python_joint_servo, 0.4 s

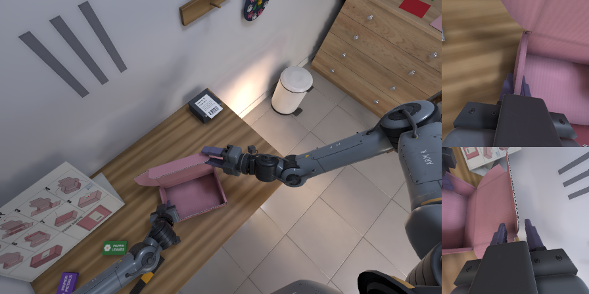R joints 59 48 -123 108 37 -10 -11, 449 -67 238, 62 72 -31, 48 -4 88, 40. L joints 24 39 -91 94 18 -52 74, 381 154 28, 56 -3 -83, -5 -100 0, 13. Torso joints 580. Base. Camera 212 -21 927, 34 -14 -93, -38 -93 0
right.servo_j([1.026, 0.839, -2.149, 1.883, 0.642, -0.176, -0.188])
right.gripper.move(0.040)
left.servo_j([0.422, 0.685, -1.596, 1.646, 0.313, -0.909, 1.290])
left.gripper.move(0.013)
torso.move(0.580)
base.move(0.000, 0.000, 0.000)

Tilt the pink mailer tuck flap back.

right.servo_j([1.248, 1.152, -2.122, 2.095, 0.163, -0.068, 0.213])
right.gripper.move(0.050)
left.servo_j([0.423, 0.681, -1.618, 1.635, 0.354, -0.899, 1.272])
left.gripper.move(0.031)
torso.move(0.579)
